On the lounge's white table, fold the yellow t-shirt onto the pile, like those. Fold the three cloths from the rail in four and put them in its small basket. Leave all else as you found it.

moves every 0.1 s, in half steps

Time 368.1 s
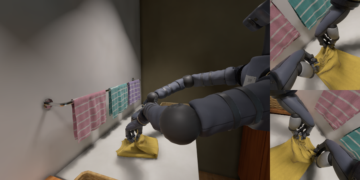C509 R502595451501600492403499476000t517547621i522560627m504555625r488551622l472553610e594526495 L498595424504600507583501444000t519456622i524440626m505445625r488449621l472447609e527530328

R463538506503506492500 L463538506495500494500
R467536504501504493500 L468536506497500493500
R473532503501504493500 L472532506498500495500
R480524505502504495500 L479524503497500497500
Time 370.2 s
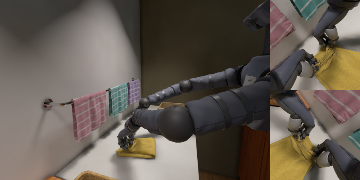C509 R494606452509599493402507481000t517547621i522560626m504555625r488551622l473552610e586533483 L489605425510599503582493444000t518456622i522440627m505446625r488449621l472447609e527533336

hold
Ll500501500
Lr500501500
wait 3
R500500500499500503500 L500502500501500502500
R498500501499500507500t501515492i498483493m501495497r500501500l499502500 L500502500502500504500t500481491i499518493m500505497r500498500l500498500
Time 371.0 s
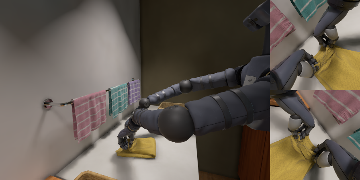C509 R494606452508599493402506481000t517547621i522560626m504555625r488551622l473552610e586533483 L489605426510599503582494444000t518456622i521440627m504446625r488450621l472448609e527533336

R498502501499500507500t500502499i499491496m500500499r500505500l500505500 L497502499502500505500t499495498i500509496m500500499r500494500l499494500
R500502500499500507500t499489503i500498499m500505501r500508500l498510500 L497502499504500505500t498507501i500502498m500495500r500493500l500492500
R500502500500502509500t499484503i500502499m500508501l500508500e504498509 L497502499504500505500t497513502i500498499m500492501r500489500l500491500
R498502501500502509500t499485503i500501499r500507500l500506500 L498502501502500505500t497512502i499499499r500493500
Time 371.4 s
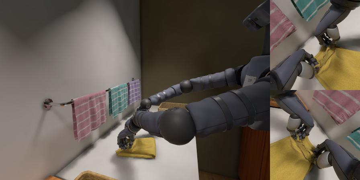C509 R493606452502600492402500481006t516538623i521559625m504559625r488558621l472561610e588533485 L489606425506600506583498444006t516462623i521441625m504441625r488443621l472440609e527534334

R498502501497500508500t499488501i500506500m500507500r500508500l501507500 L500502500502500505500t498513501i499494500m500493500r500492500l500492500
R500502500497500508500t500495500i500504500m500503500r500506500l501505500 L500502500504500505500t499505500i500496500m500497500
R500502500500500509500t500496500i500506500m500505500r500506500l500506500 Lt500505500i500494500m500495500r500494500l501493500
R498502501499500507500m500503500 L496500502503500503500
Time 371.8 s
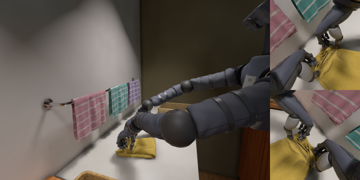C509 R492607452495599491402493481023t515528624i521566625m504566625r488566621l473568610e590534487 L488606426503600508582502444023t515473624i521434625m504434625r488434621l472431609e528535333

R488502503i500502500 L487502501502500504500i500498500
R476502506499502503500 L475502503t500501500
R460500505 L461500507
R449500508501500502500 L451498507
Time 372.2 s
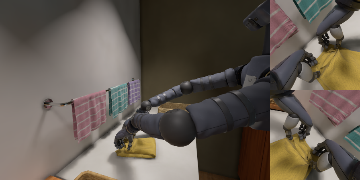C509 R488607453493599490402492482026t515527624i521567625m504567625r488568621l472569610e587536483 L483607426501600508582504444026t515474624i521433625m504432625r488432621l473430609e528535335

R447496509501500506500 L446494507e496488530
R454490510499500512500t500497500i500503500m500503500r500503500l500503500 L451488507t500502500i500497500m500498500r500498500l500498500
R478472510 L475472503
R505458506499502507500t500496500i500504500m500504500r500504500l500504500e511472539 L504458498t500504500i500496500m500496500r500496500l500496500
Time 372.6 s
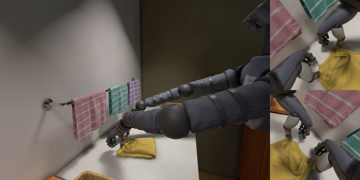C509 R478604455489599489402487482029t515525624i521569625m504569625r487570621l472571610e583538475 L474604427502600508582503443029t515475624i521431625m504431625r488431621l473428609e527533340

R523450503t500497500l500503500e518456560 L523452492
R536456501t500496500i500504500m500503500r500504500l500504500e523460560 L533456490t500504500i500497500m500496500r500496500l500496500
R544470500 L541470488
R549484497t500497500i500503500m500503500r500503500l500503500 L548484489t500503500i500497500m500497500r500497500l500497500
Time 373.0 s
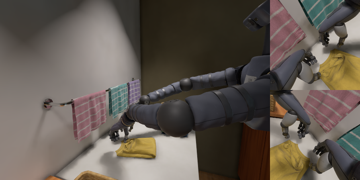C509 R485595455486598490403484483037t515521624i521573625m504573625r487574622l472576610e588530487 L480595425501600508583504444037t514479624i521427625m504427625r488426621l473424609e526529334

R555490495 L553490491
R557494494t500498500i500502500m500502500r500502500l500502500 L555494490t501503500i500497500m500498500r500498500l500498500
R556494492t500498500 L555496490e502500479
R556496492t500497500i500502500m500502500r500502500l500502500 L555496490t500503500i500498500m500498500r500498500l500498500e502496479
